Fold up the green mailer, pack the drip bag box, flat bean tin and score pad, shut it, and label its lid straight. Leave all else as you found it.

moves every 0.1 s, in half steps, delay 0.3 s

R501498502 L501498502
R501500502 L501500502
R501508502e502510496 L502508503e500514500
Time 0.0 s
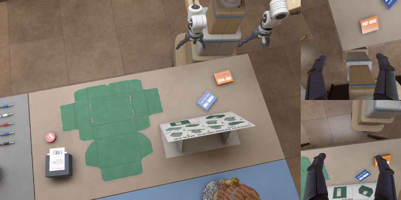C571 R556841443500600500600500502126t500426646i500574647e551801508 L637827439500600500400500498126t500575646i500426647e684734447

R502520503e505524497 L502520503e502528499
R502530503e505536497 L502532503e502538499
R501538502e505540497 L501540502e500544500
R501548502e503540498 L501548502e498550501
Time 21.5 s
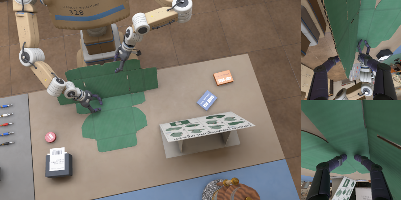C571 R428882372552585491519499598017t500482645i500516646e353813414 L453838417455584471520478404044t500531646i500471646e537772451

R494438522503496501500 L483590558488506507500i500499500
R501434537500484504500t500501499 L485594550485510506500i500498500e525624571
R503456549500474507500t500505498 L490598543481512504500e527622598
R508482553501468509500 L496592528480510502500e519600600
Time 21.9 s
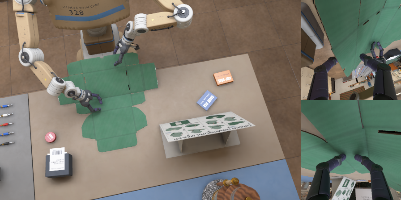C571 R427880373552585492519498598023t500477648i500517646e351812414 L450853431451581468519474405043t500531646i500472646e538786453

R510498552499468510500t500504499e522476490 L501578513485508502500e508570581
R509510551499468510500e522476490 L500552504489504502500e499542547
R508518546499470510500e524482493 L499528498e499520522
R507526533499478505500e525494499 L498508497e498506504
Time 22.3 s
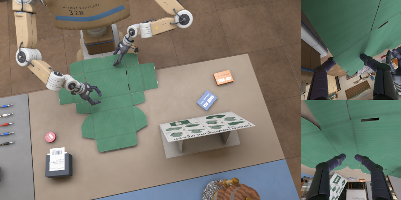C571 R428871382549587499503499600021t500480647i500518646e351809412 L448874440446576463513464407045t500531646i500470646e542810470

R508532521499486503500 Le497502499
R505532513 L497498499
R504528507
R505528504
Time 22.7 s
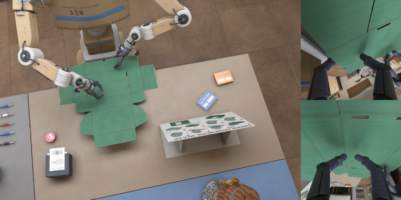C571 R430875391542590507482500598019t500481646i500518646e355806411 L448882440445574461512461409045t500531646i500470646e542816476

R505526504
R500522504t500499500i500501501
hold
Rt500501500i500497500
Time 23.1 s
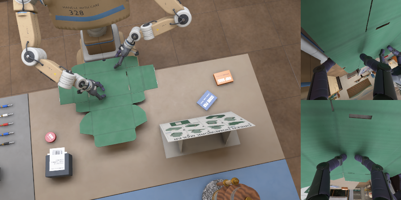C571 R432882392542590509480500598018t500482646i500517646e358808412 L448882440445574461512460409046t500531646i500469646e542816476

Rt500507498i500490497
Rt500512496i500481494 L500492500504498500500
R500520507t500517493i500474489 L503476494515492498500i500502501
R497518511i500481492 L506458487525484495500
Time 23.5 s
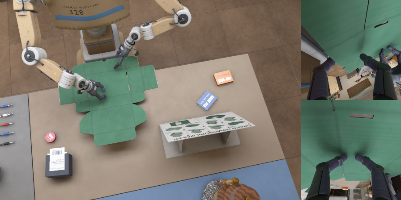C571 R432882392542590508480501598018t500483645i500518645e358808412 L448882440445574461512460409046t500531646i500468646e542816476

Rt500490505i500514506 L503450477522480490500
Rt500487506 L498450469514480485500i500505500
Rt500485507 L497464467507484484500i500506499
Rt500485507i500519508 L499482478i500507499
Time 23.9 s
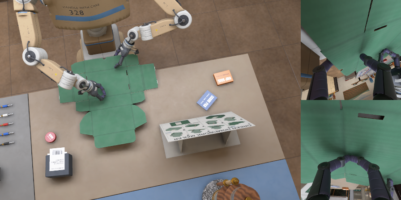C571 R433882391542590507480502598000t500492641i500503640e358808412 L449876438449579466518471406049t500531646i500466647e541811469

Rt500486506i500523509 Li500508499
Rt500487505i500526509 Li500508499
R498498501500500500500t500491503i500530510 L498498501500500500500
Ri500534510 Li500508499
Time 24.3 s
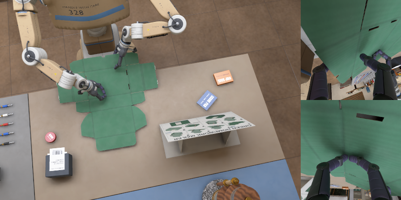C571 R433882391543590507480502598001t500484645i500502640e358808412 L448870434458584465524473407048t500531646i500467647e533802453

Rt500498501i500533509 L500498500
Rt500506498i500531507
Rt500507497i500532507
Rt500506498i500532507 Li500502500
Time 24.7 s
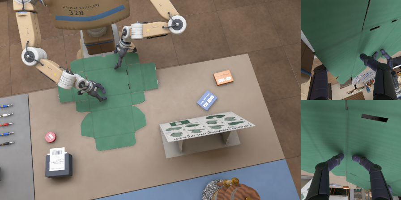C571 R433881390543590507480502598020t500474649i500511643e358808412 L448870434457584465524473407043t500531646i500472646e533802453

Ri500532507 L499498498
R497514511i500533507 L499492487500494496500i500501501
R498520513i500533506 L499482470501488490500i500500501
R498522513i500534506 L499476454499486487500
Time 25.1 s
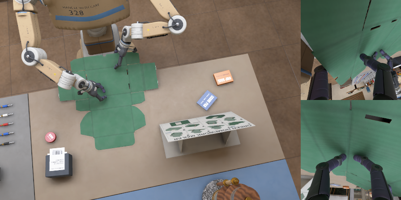C571 R433880390543590507480502598017t500481646i500514644e358807412 L448870434457584465524473407042t500531646i500473646e533802453

Ri500535507 L498478441496486486500i500503500
Ri500536507 L500490433495488487500i500507500
L502498436494492490500i500511499
Ri500536506 L505508437492494491500i500519499
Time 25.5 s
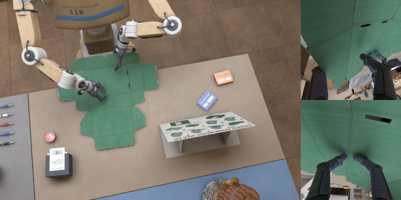C571 R433881390543590507480502598016t500482646i500514644e358807412 L449866427467586462529471409053t500531646i500462647e524794444

Ri500537506 L505516437491494492500i500526498
Ri500540507 L502518448490494494500i500532498
L497512463491494496500i500537497
Ri500545508 L496504473i500540495
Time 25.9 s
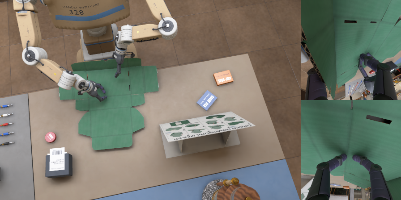C571 R433881390543590506481502598012t500482646i500510643e358807412 L450868418473587460528467410066t500531646i500449647e521792442

Ri500546508 Li500543494
Ri500548507 L493498481494492501500i500545492
Ri500550507 Li500545491
Ri500551507 Li500545489
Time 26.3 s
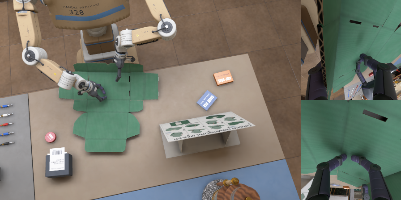C571 R433881389543590506481503598009t500482646i500508642e358807412 L451871414476587458527465411062t500531646i500453647e520794441

Ri500553507 Li500542489
Ri500555507 Li500539489
Ri500556506 Li500536489
hold
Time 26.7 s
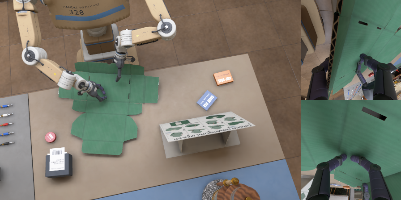C571 R433880389543590506481503598008t500482646i500507641e358807412 L451871414476587458528464411048t500531646i500466646e519795441

hold
hold
hold
Li500533490
L494494478
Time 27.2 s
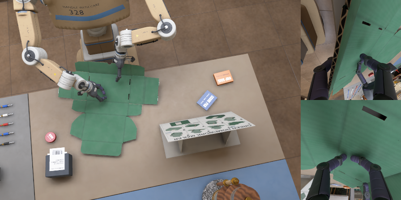C571 R433880389543590506481503598008t500482646i500507641e358807412 L451871414476587457528464411044t500532646i500471646e519795441

Li500532490
Ri500556507 Li500531491
hold
hold
Li500530492
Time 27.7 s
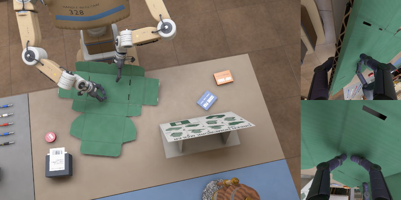C571 R433880389543590506481503598008t500482646i500506641e358807412 L451871413476587457528464411043t500532646i500471646e519795441

hold
Li500529492
hold
Li500528492
L493494481
Li500528493
Li500527493
L492494479
Li500527493
Li500527493
hold
Li500526493
hold
L494494478
Li500525494
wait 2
